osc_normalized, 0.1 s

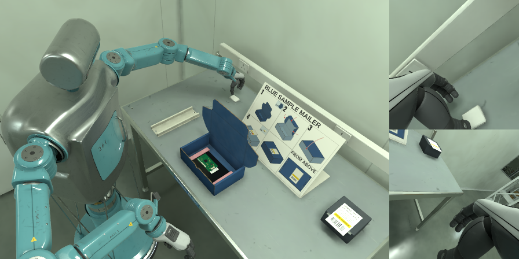R 473 -268 130, 0 0 -100, 99 -17 0, 49, tips 15 15 124, 21 78 126, 4 79 125. L 524 652 66, 0 0 -100, -47 -88 0, 48, tips 15 -15 124, 21 -79 126, 4 -79 125. Base. Camera 616 -636 1093, -17 67 -72, 97 24 0

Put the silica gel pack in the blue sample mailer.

[0.000, 0.000, 0.000, 0.000, 0.000, 0.000, -0.02, 0.000, 0.000, 0.000, 0.000, 0.000, 0.000, 0.000, 0.000, 0.000, -0.004, -0.003, -0.037, -0.004, 0.000, -0.053, -0.01, 0.000, 0.000, 0.000, 0.000, 0.000, 0.000, 0.000, 0.000, 0.000, 0.000, 0.000, 0.000]
